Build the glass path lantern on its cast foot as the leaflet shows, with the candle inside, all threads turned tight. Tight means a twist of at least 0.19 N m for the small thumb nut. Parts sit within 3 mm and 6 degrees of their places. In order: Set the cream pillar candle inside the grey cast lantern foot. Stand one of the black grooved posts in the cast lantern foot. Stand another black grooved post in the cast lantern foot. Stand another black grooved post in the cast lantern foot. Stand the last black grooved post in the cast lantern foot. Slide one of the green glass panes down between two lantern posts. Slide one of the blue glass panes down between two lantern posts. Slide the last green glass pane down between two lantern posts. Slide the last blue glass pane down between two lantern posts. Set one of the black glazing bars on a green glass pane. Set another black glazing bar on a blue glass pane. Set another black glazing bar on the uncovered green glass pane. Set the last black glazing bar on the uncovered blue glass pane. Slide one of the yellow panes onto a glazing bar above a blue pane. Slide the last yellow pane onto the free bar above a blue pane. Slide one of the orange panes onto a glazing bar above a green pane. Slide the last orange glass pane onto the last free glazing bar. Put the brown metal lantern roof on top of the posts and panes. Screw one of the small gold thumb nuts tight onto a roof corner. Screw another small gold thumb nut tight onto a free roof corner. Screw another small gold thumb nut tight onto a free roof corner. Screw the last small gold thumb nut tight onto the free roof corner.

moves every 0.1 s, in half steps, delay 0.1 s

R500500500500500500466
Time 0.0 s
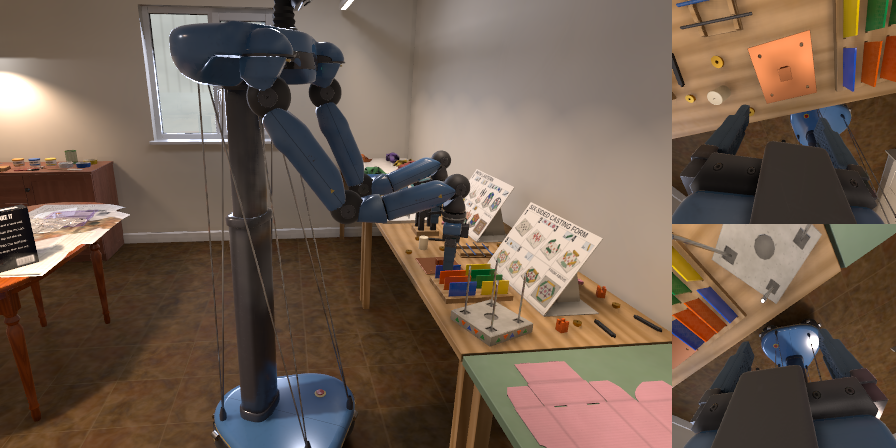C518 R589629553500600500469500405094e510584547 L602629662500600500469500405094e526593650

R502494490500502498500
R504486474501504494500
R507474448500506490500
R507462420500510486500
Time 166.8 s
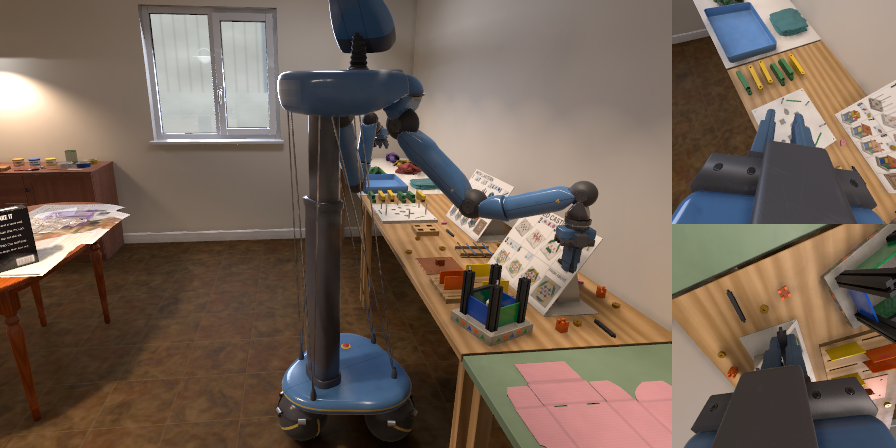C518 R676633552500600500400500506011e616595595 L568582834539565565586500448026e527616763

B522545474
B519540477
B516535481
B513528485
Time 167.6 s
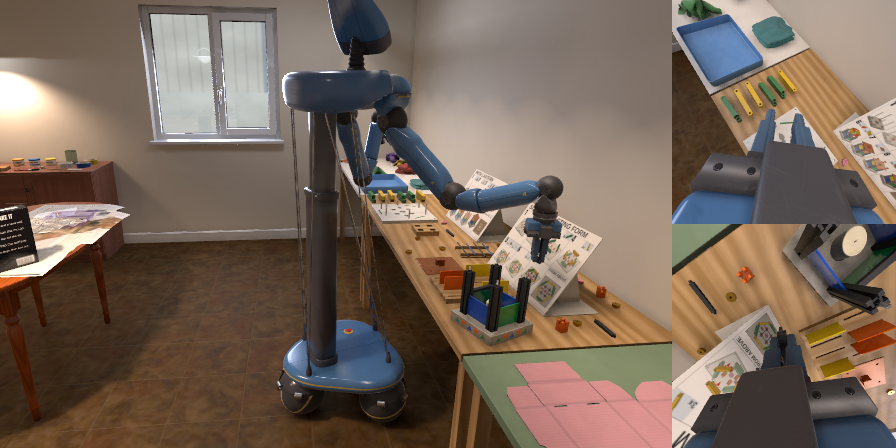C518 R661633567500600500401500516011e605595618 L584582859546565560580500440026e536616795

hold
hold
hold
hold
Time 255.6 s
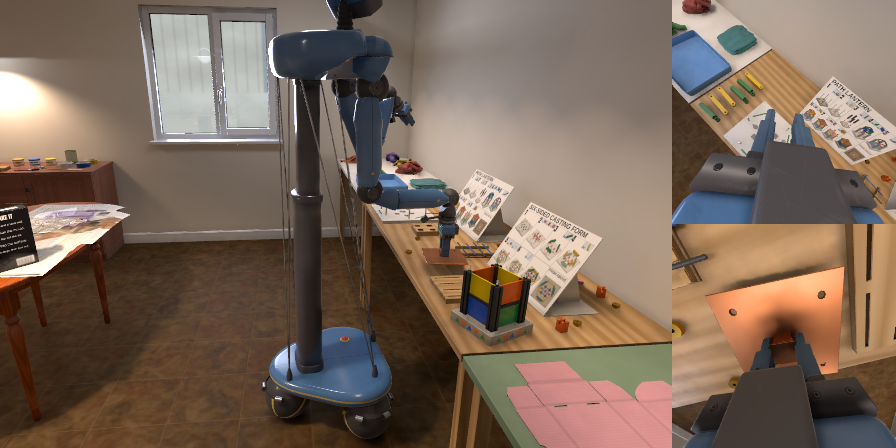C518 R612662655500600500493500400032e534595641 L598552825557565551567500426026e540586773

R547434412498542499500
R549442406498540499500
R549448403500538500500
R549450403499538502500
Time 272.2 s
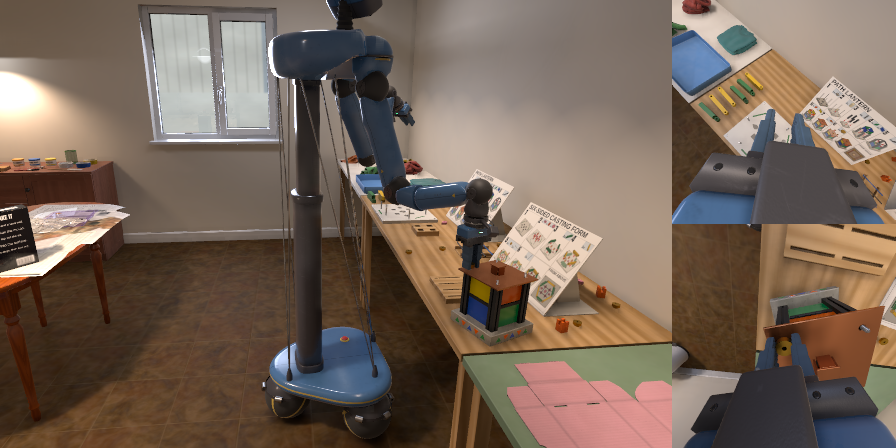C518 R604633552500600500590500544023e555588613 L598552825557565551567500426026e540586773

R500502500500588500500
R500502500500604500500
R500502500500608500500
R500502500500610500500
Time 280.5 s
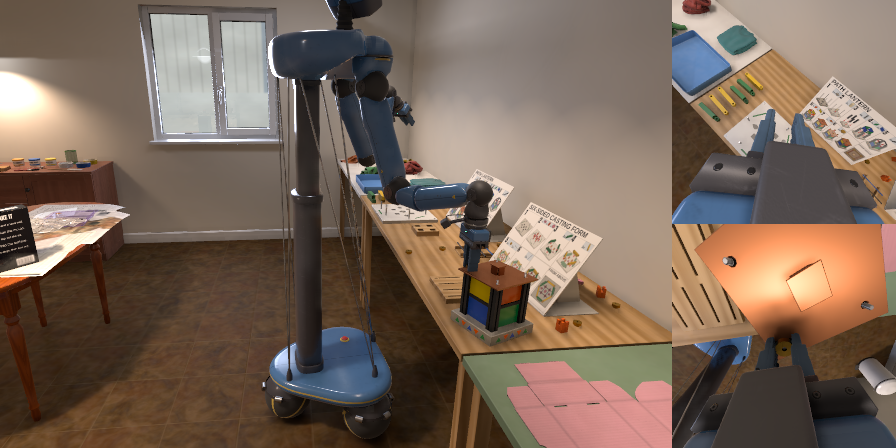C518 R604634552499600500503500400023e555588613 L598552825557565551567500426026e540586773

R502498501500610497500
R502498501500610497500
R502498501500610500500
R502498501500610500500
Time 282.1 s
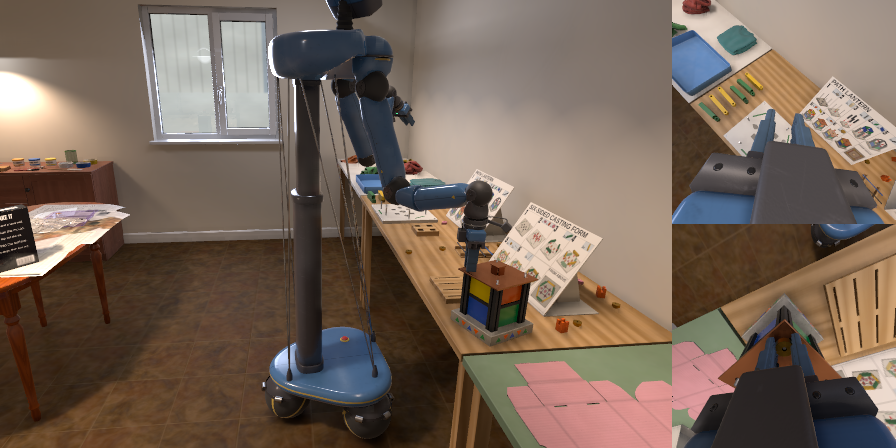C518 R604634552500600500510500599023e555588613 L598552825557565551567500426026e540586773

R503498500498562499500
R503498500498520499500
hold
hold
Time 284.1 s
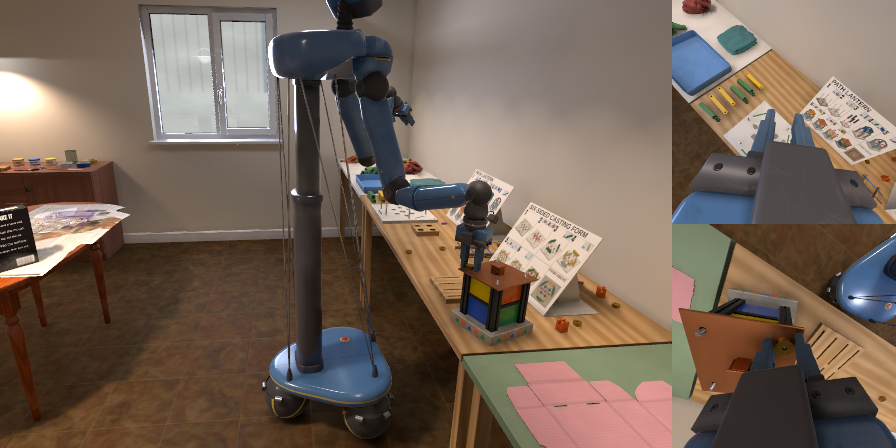C518 R605634552500600500427501568032e555588613 L598552825557565551567500426026e540586773

R500498500500390500500
R500500500500392500500
R500500500500392500500
R500500500500390500500
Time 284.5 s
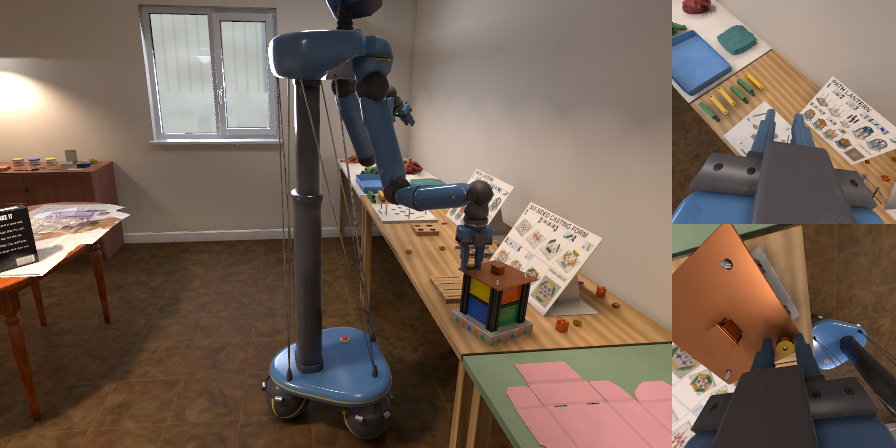C518 R605634552500600500402500481032e555588613 L598552825557565551567500426026e540586773

R498500499500390500500
R498500499499390502500
R500500500499390502500
R500498500500390500500
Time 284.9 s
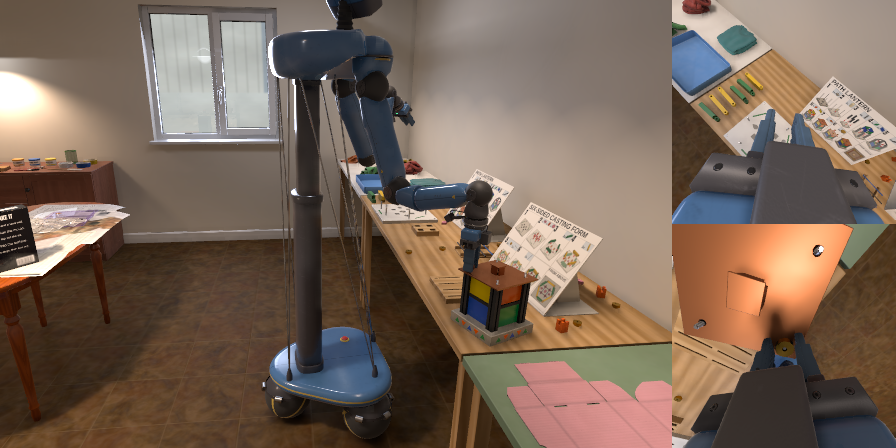C518 R605634552500600500450499414032e555588613 L598552825557565551567500426026e540586773

R500498500500390500500
R500500500500390500500
R500500500499390502500
R500500500499392502500
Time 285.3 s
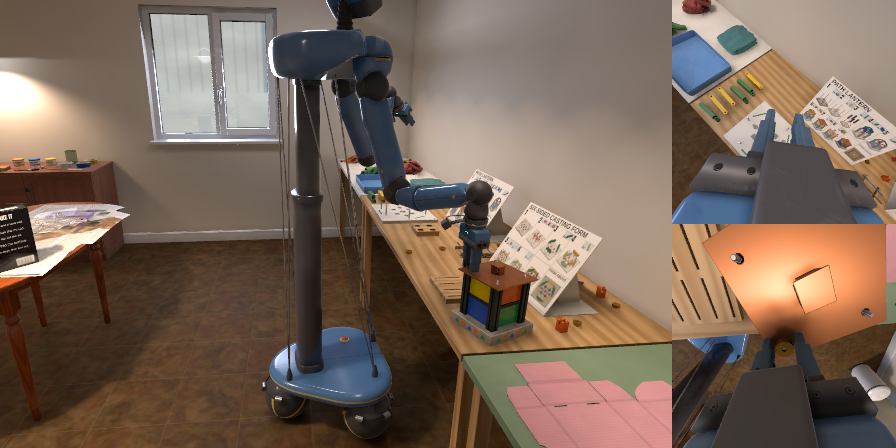C518 R605634552500600500532500405032e555588613 L598552825557565551567500426026e540586773

R499500502502392501500
R499500502502390501500
R500498500500390500500
R500498500500390500500
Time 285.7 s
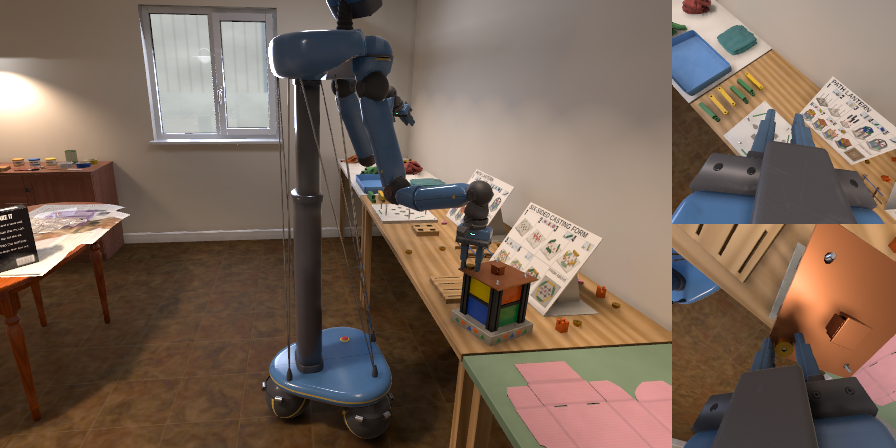C518 R605634552500600500592500460032e555588613 L598552825557565551567500426026e540586773

R500500500500416500481
R500500500500460500500
hold
hold
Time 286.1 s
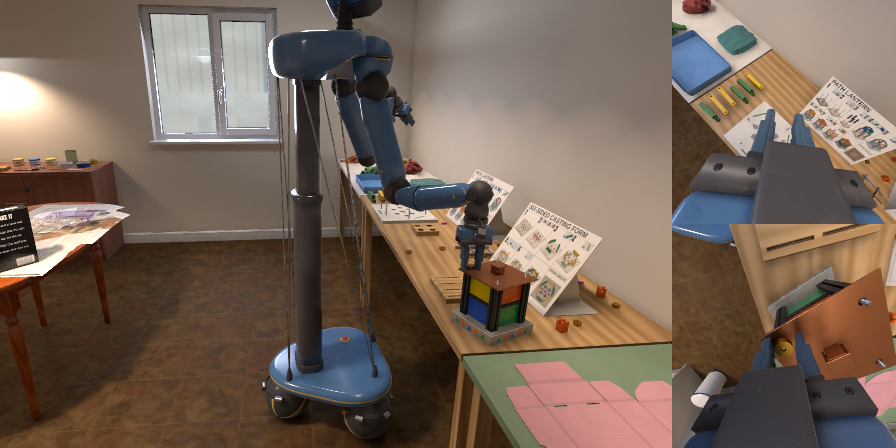C518 R605634552500600500600500509032e555588613 L598552825557565551567500426026e540586773

hold
hold
R501500498498526499500
R501500498498570499500
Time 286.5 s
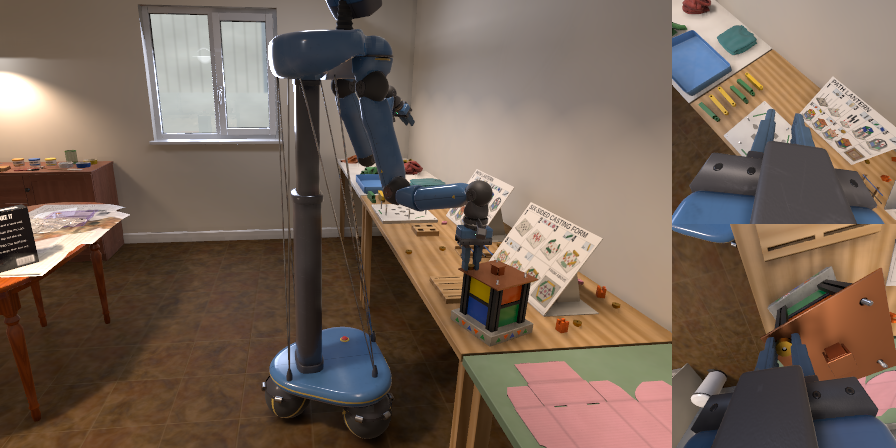C518 R604634552500600500600500506023e555588613 L598552825557565551567500426026e540586773

R501500498500600500500
R501500498500608500500
R501498498498610499500
R500498500498610499500
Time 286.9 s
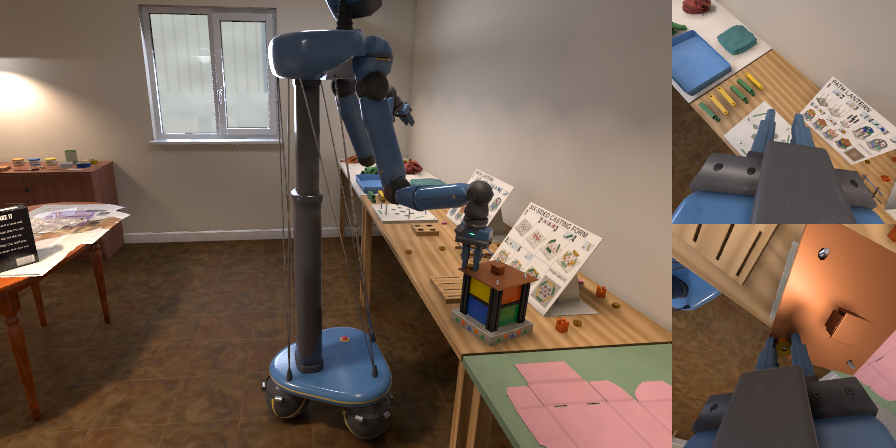C518 R604634552499600500583500445023e555588613 L598552826557565551567500426026e540586773

R500498500498610499500
R500498500498610499500
R500498500498610499500
R500498500498610499500
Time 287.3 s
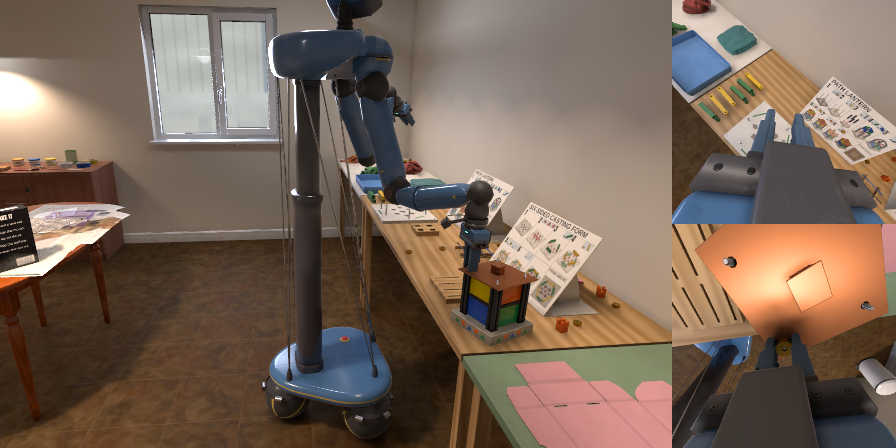C518 R604634552499600500514500401023e555588613 L598552825557565551567500426026e540586773

R502498501498610499500
R502498501498610499500
R502498501498610499500
R502498501500610497500
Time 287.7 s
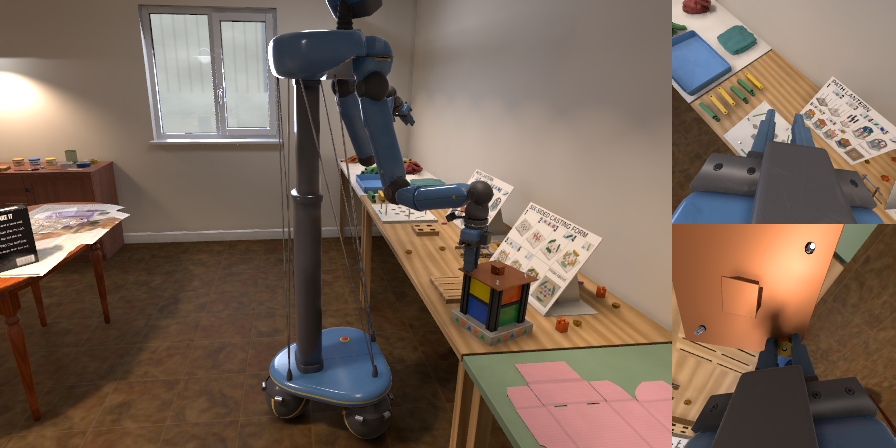C518 R604634552499600500428499431023e555588613 L598552825557565551567500426026e540586773

R502498501500610497500
R502498501500610500500
R502498501501608498500
R502498501500610497500
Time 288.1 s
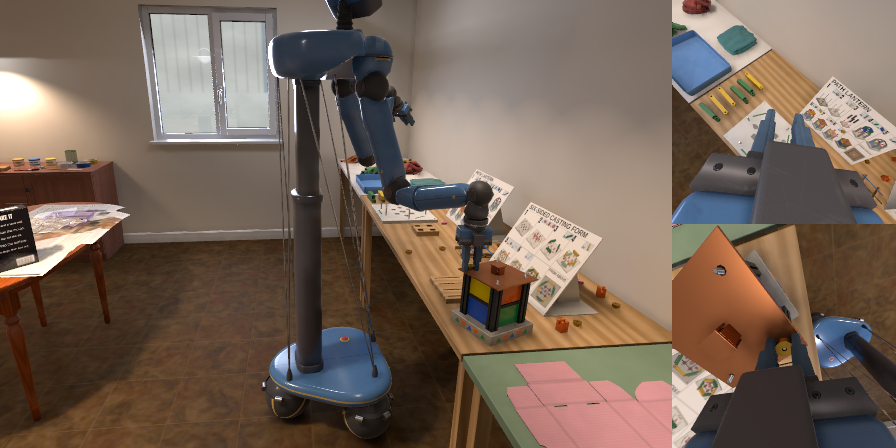C518 R604634552499600500400499498023e555588613 L598552825557565551567500426026e540586773

R502498501498610499500
R502498501500610500500
R502498501500610497500
R502498501500610497500
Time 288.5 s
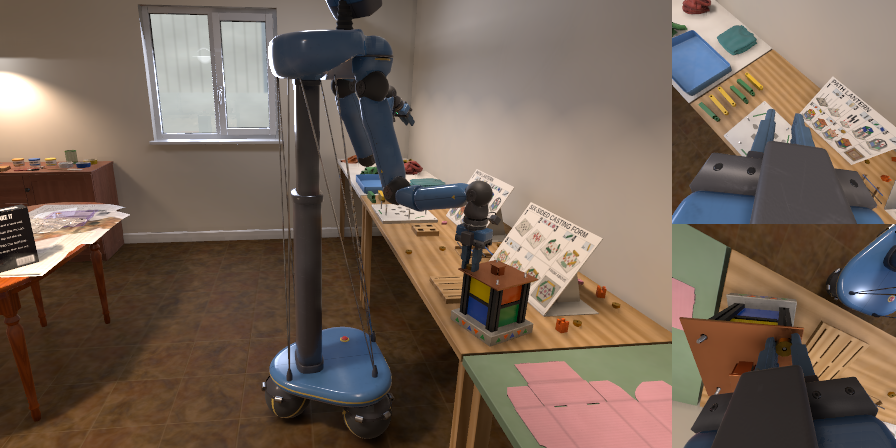C518 R604634552499600500432500574023e555588613 L598552825557565551567500426026e540586773

R502498501500610500500
R503498500500608500500
R503498500498608499500
R503498500498610499500
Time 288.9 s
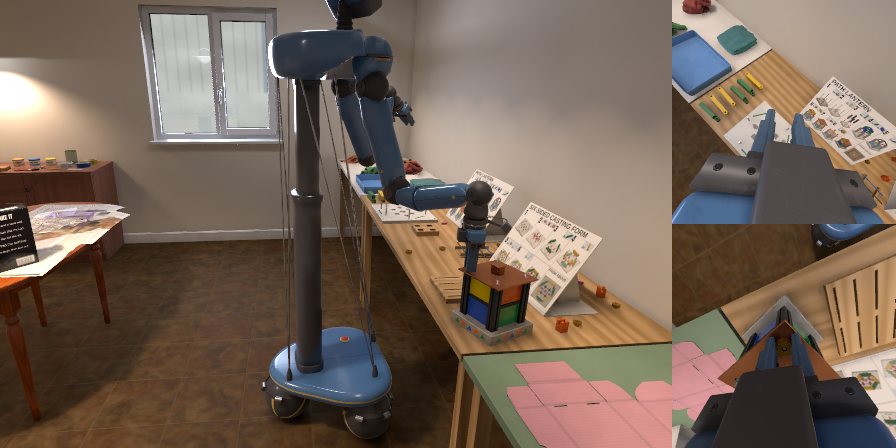C518 R604634552500600500520500598023e555588613 L598552825557565551567500426026e540586773

R503498500498586499500
R503498500498540499500
hold
hold
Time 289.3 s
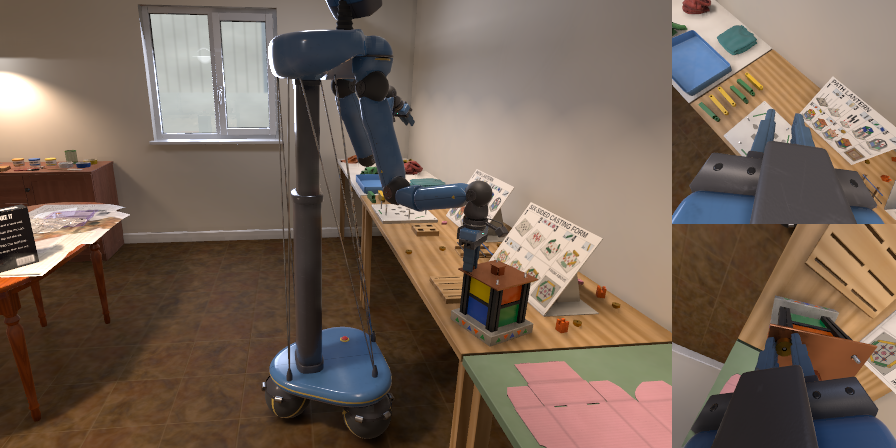C518 R604634552500600500564500576023e555588613 L598552825557565551567500426026e540586773

R503498500498500499510
R503498500498500499509
hold
R502498501500498500500
R500500500500490500500
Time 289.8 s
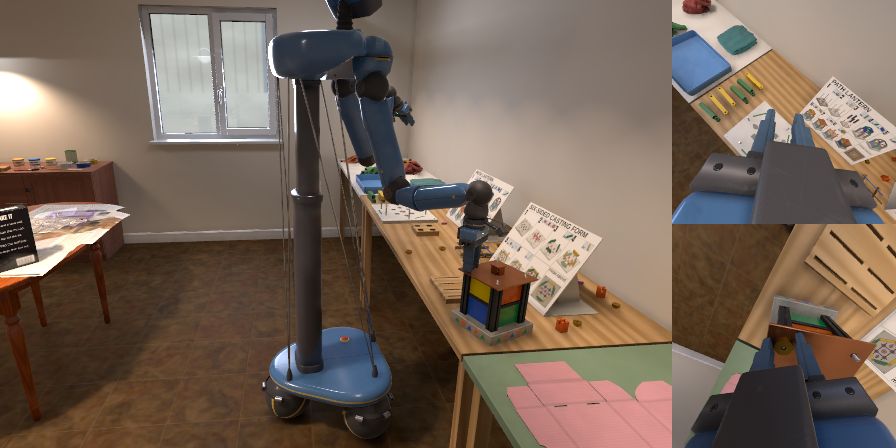C518 R605634552500600499565500576032e555588613 L598552825557565551567500426026e540586773

R498500499500452500500
R497500500500408500500
R499500502500390500500
R500500500500388500500
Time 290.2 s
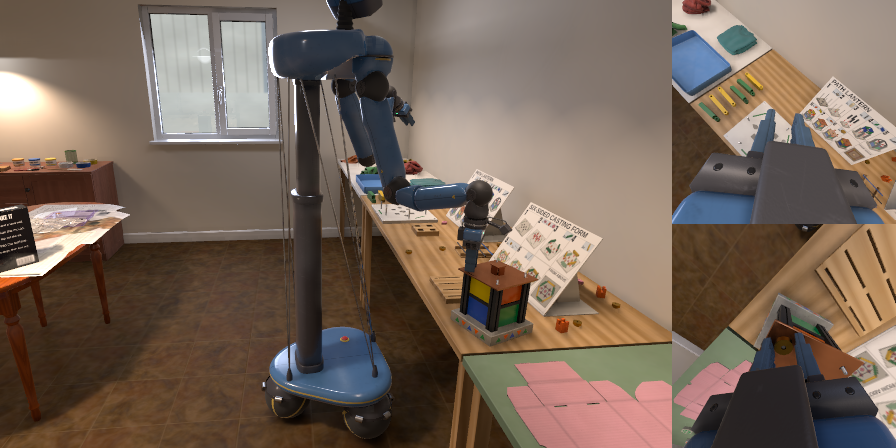C518 R605634552500600500533500595032e555588613 L598552825557565551567500426026e540586773

R500500500500386500500
R500500500500386500500
R500500500499388502500
R500498500499388502500
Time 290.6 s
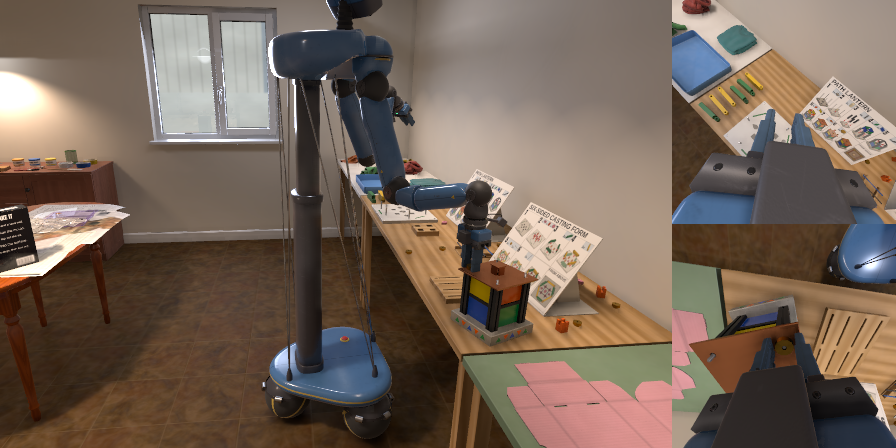C518 R605634552501600500449500586032e555588613 L598552825557565551567500426026e540586773

R500498500502386501500
R500500500502386501500
R500500500500388500500
R500500500500386500500
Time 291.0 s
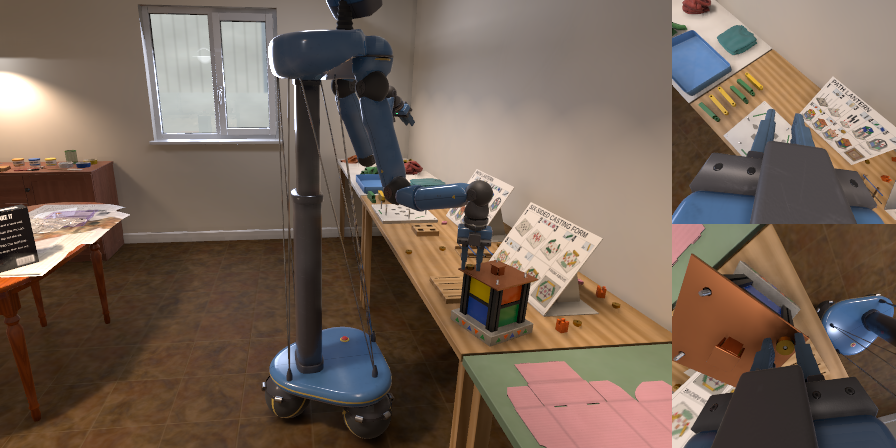C518 R605634552500600500401500516032e555588613 L598552825557565551567500426026e540586773

R498500499500386500500
R498498499499386502500
R499498502499388502500
R499500502500388500500
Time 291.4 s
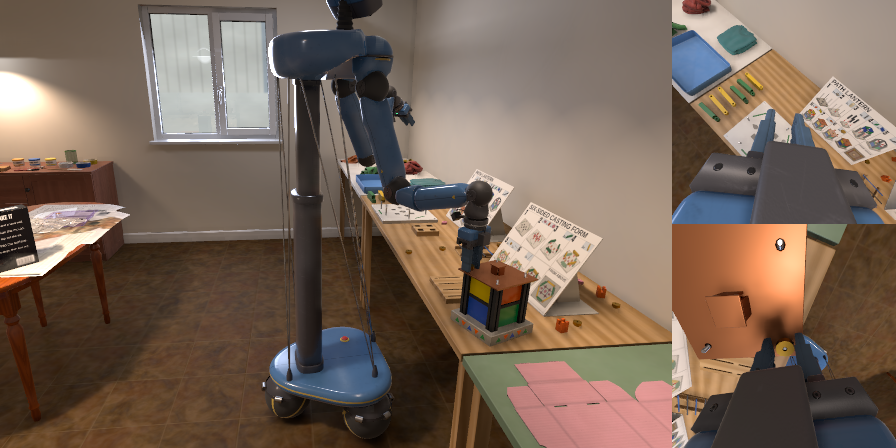C518 R605634552500600500424500434032e555588613 L598552825557565551567500426026e540586773

R500500500500386500500
R500500500500394500481
R500500500500436500500
R500500500499478502500
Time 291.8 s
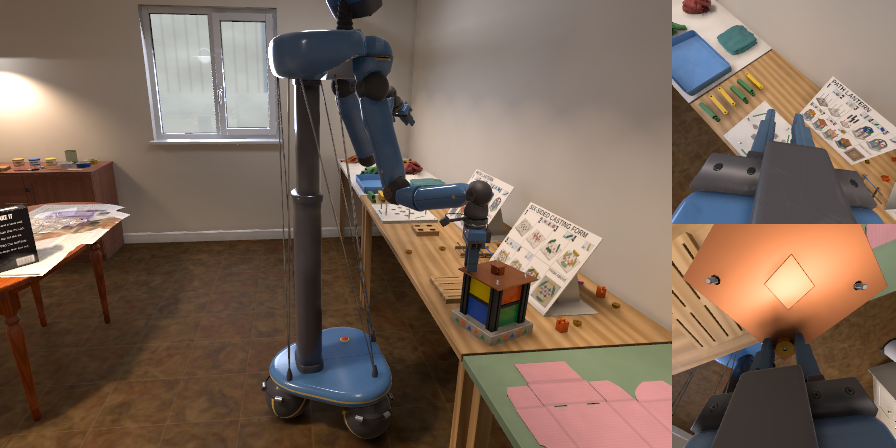C518 R605634552500600500499500400032e555588613 L598552825557565551567500426026e540586773

hold
hold
hold
R500498500500508500500
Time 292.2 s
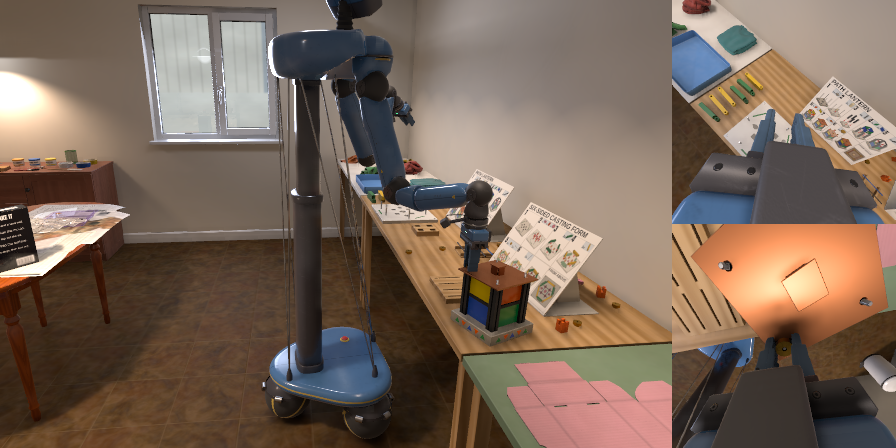C518 R605634552500600499509499400023e555588614 L598552825557565551567500426026e540586773

R500498500500548500500
R500498500501590498500
R500498500501606498500
R500498500500610500500
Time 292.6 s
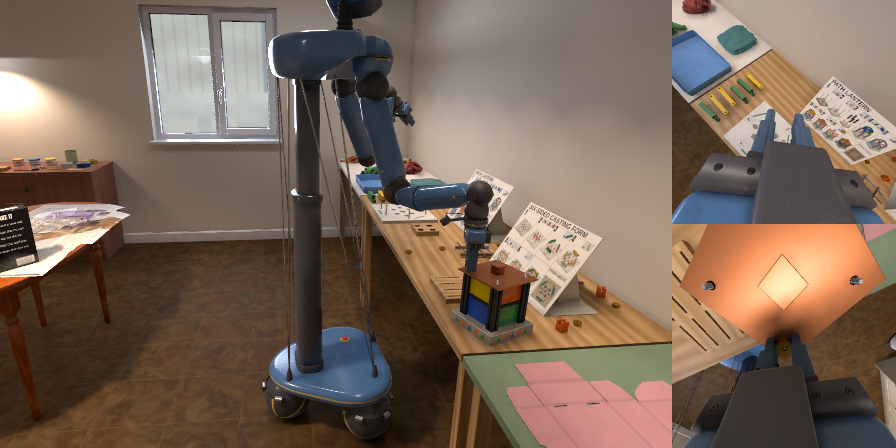C518 R605634552500600499473499404023e555588613 L598552825557565551567500426026e540586773

R502498501500612500500
R500498503501610498500
R500498503500610497500
R500498503498610499500
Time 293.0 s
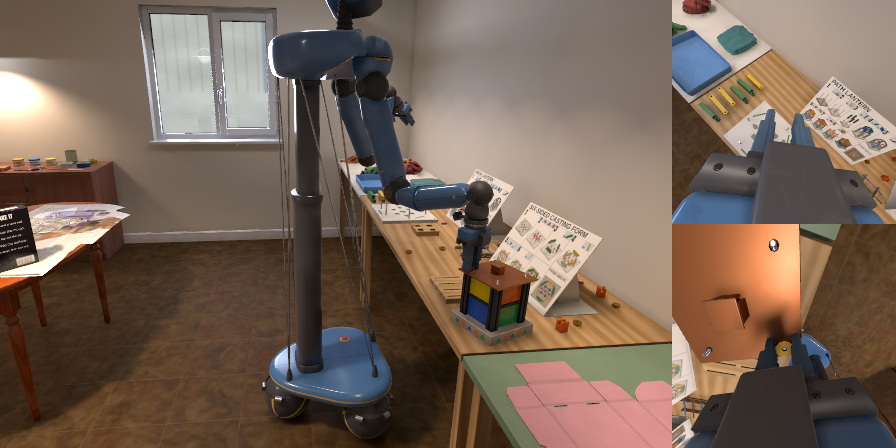C518 R604634552499600500410499456023e555588613 L598552825557565551567500426026e540586773

R502498501500610500500
R502498501501602498500
R502498501501564498500
R503498503500522500500
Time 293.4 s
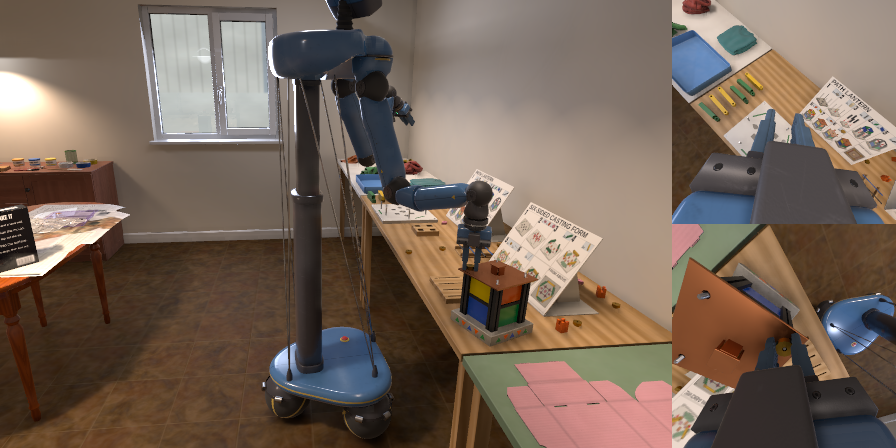C518 R604634552500600500407500536023e555588613 L598552825557565551567500426026e540586773

hold
hold
R502498501498542499500
R502498501498582499500
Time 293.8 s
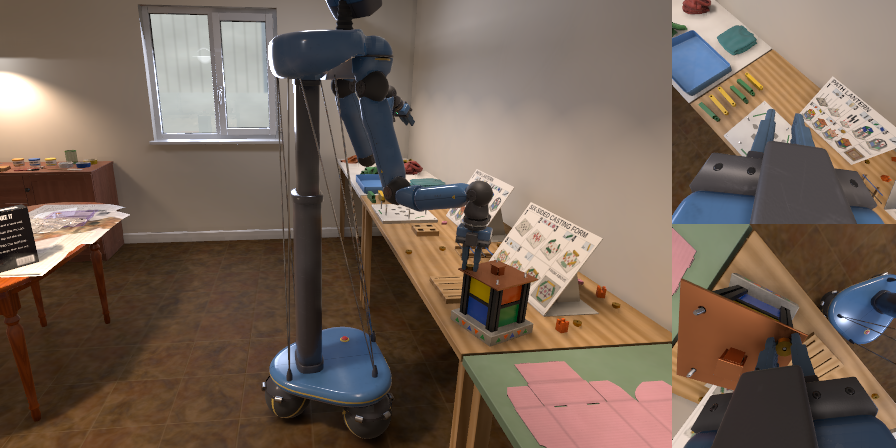C518 R604634552499600500411499545023e555588613 L598552825557565551567500426026e540586773

R503498503500594497500
R503498500500590497500
R501498498500558500500
hold
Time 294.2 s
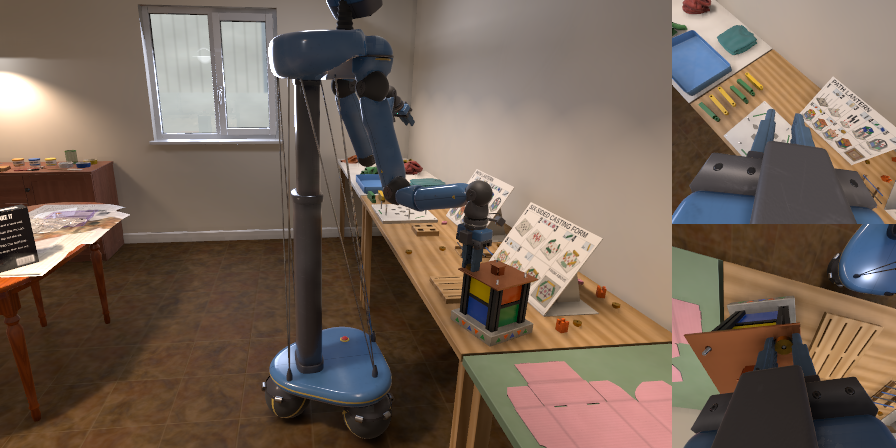C518 R605634552500600500456500590025e555588613 L598552826557565551567500426026e540586773

R498500499500504500500
hold
R498500499500500500510
hold
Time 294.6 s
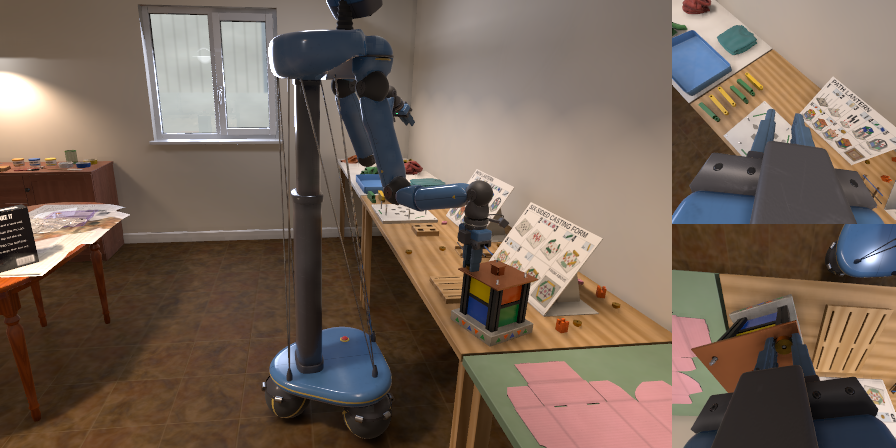C518 R605634552500600500464500593024e555588613 L598552826557565551567500426026e540586773

hold
hold
hold
hold
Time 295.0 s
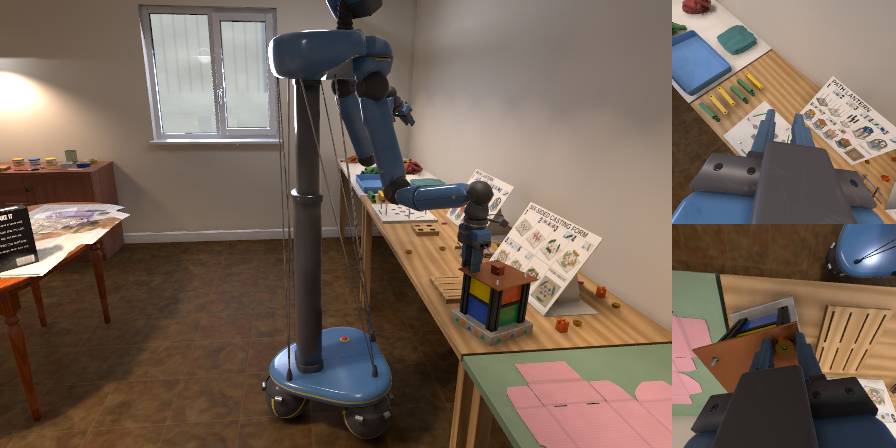C518 R605634552500600500464500593034e555588613 L598552825557565551567500426026e540586773

hold
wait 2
R500484500
R500468500498500499500
R506446499494500495500
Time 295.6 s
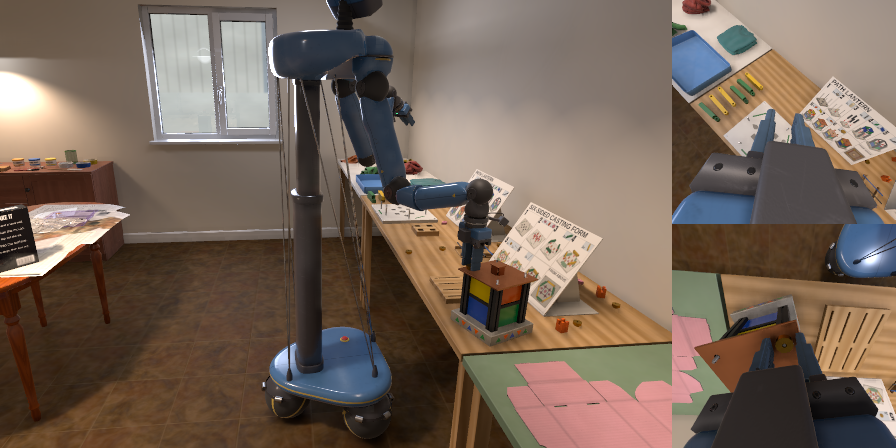C518 R605631552500600500464500593034e555588613 L598552825557565551567500426026e540586773

R513426497492500491500
R528412495487500487500
R543406492484500484508
R557410490484500484500
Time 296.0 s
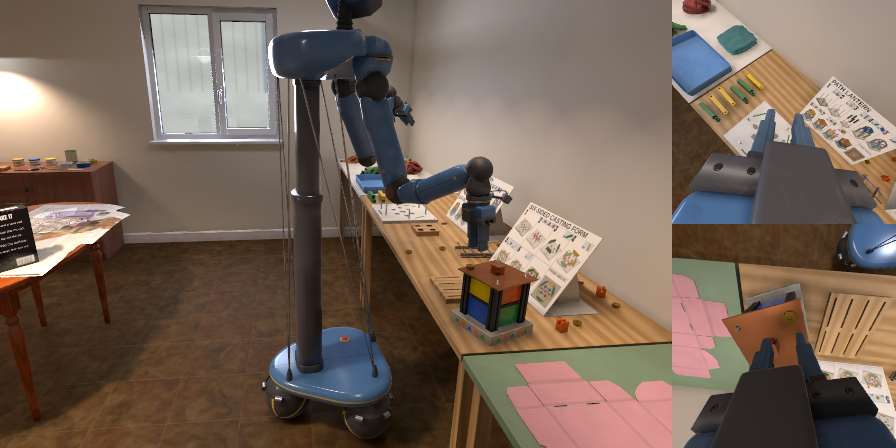C518 R609614551508599491465511593034e557588612 L598552825557565551567500426026e540586773

R567418491484500484500
R565430491487500487500
R555444493492500491500
R538462495495500493500
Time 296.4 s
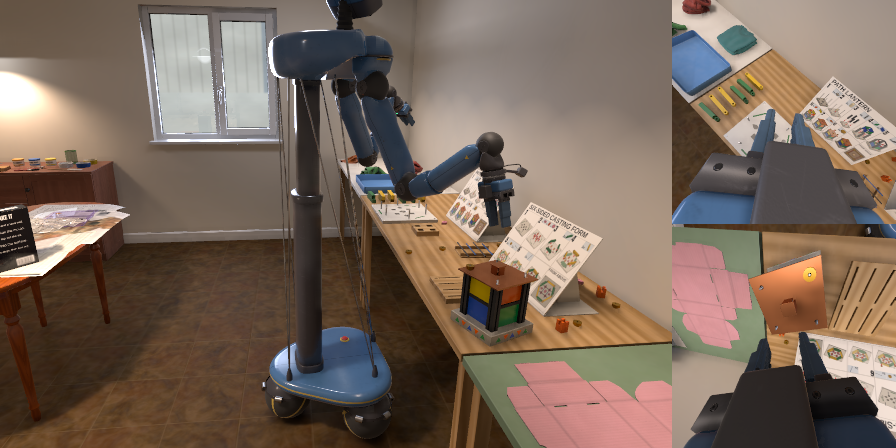C518 R623597549519596481467525591042e564584609 L598552825557565551567500426026e540586773

R521476497497500495500
R507488498
R501496498
R500500500
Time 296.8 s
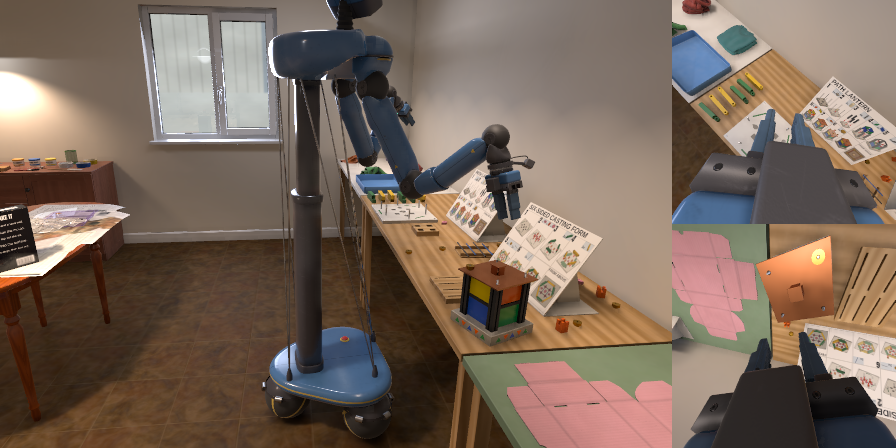C518 R627593548521595479467527591042e568581607 L598552825557565551567500426026e540586773

hold
B501498501
B503491506
B508479515
B515465525
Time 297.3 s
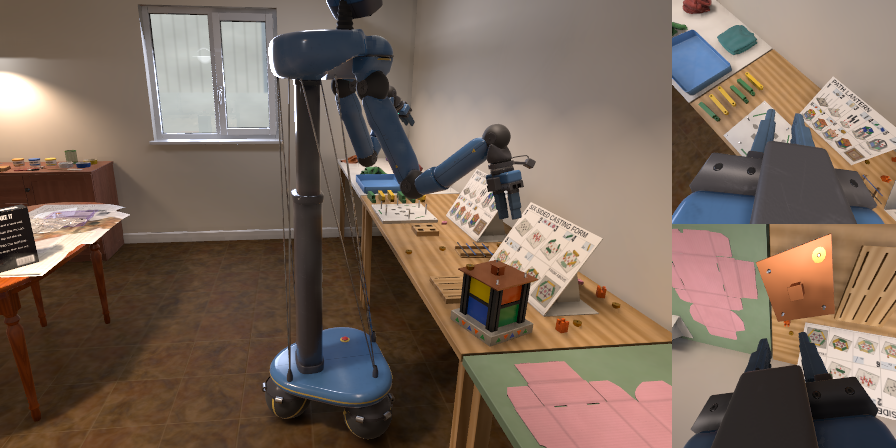C518 R629592548522595479467528590042e569581606 L598552825556565551567500426026e540586772

B520455532
B521451535
B520452534
B518458530
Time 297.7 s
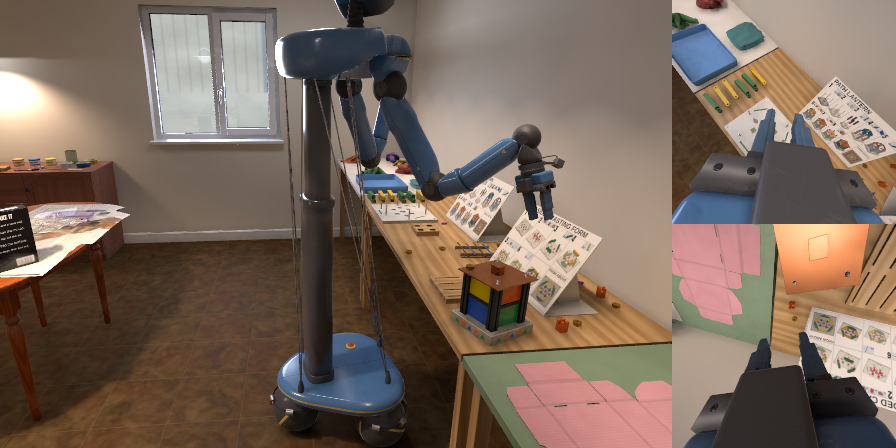C518 R653592544524595481459527587042e588582597 L596552817551565556574500433026e544586759

B514469523
B507484514
hold
hold
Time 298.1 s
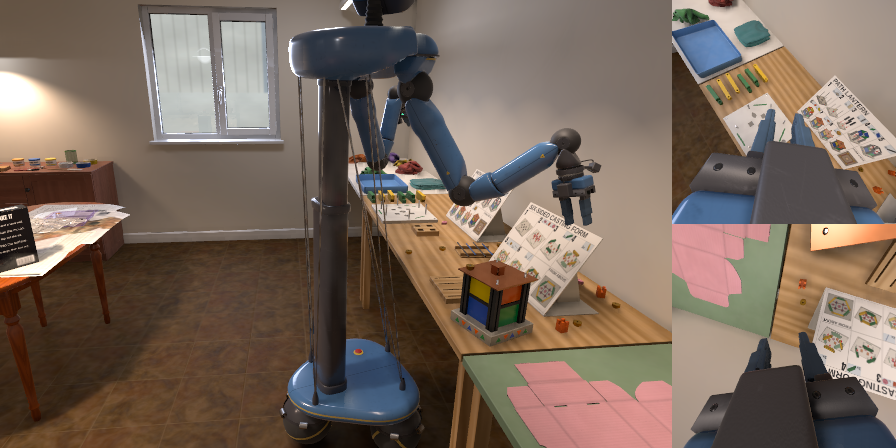C518 R675594541524596483452527584042e604581590 L598552809547565560579501438026e548586749

hold
hold
hold
hold
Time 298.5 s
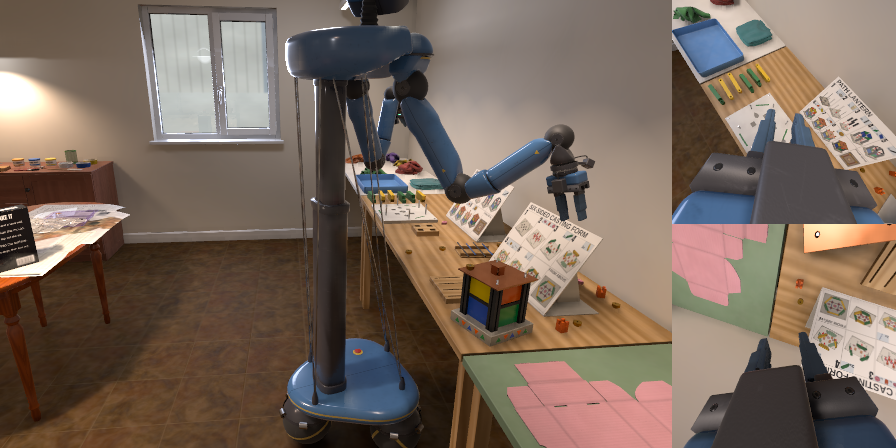C518 R672592544525595483452528583042e603581591 L595552812547565560579499438026e548586750

hold
hold
hold
hold
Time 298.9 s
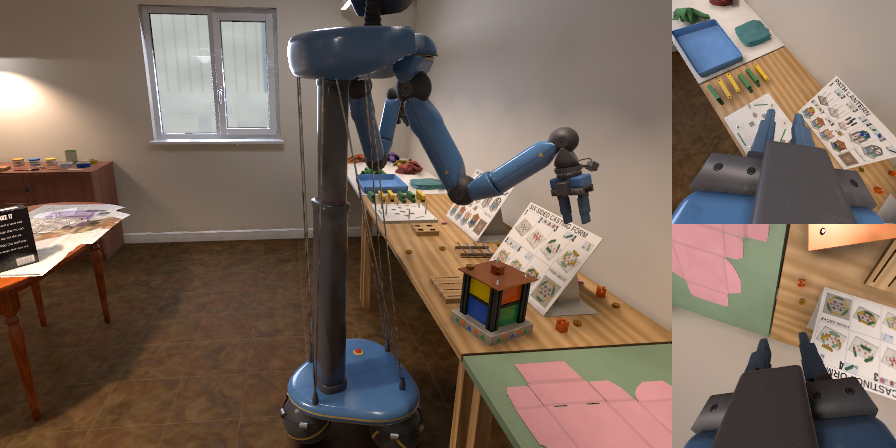C518 R673593542524595483452527584042e604581590 L597552810547565560579500438026e548586749

R498500501 L498502501
R502512499e500510500 L502510499e500510500
R503526497e500524500 L503522497e501524502
R502536499e502536499 L503534497e501536502
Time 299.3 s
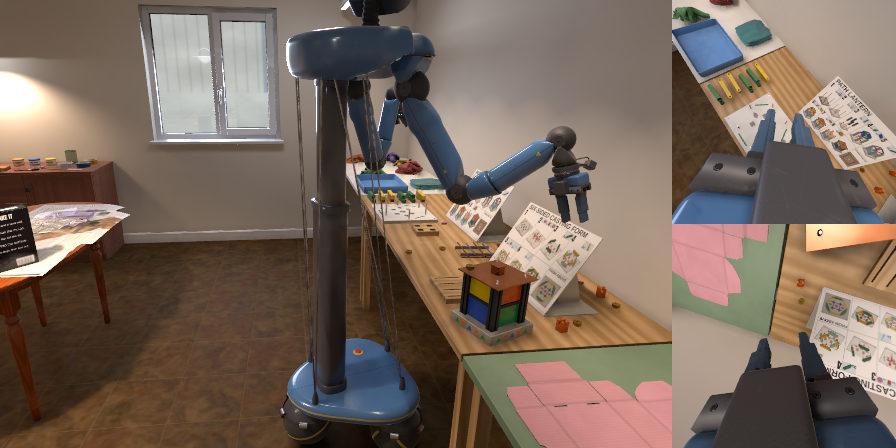C518 R672593543525595483452527584042e603582591 L596553811547565560579500438026e548587749

R500542500e500542500 L500542500e499542498
R498550501e497544503 L498552501e492546491
R498546501e497542503 L498548501e495544494
R497540500e500540500 L497540500e500540500
